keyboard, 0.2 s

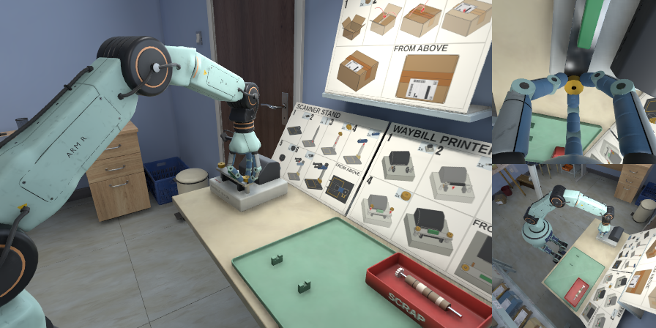R -16 383 838, 0 100 -1, 96 0 29, 20, tips 0 -18 146, 15 9 146, -16 8 146. Base. Camera 488, -2 37 93, 100 5 0

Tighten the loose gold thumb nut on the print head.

> e24 x15
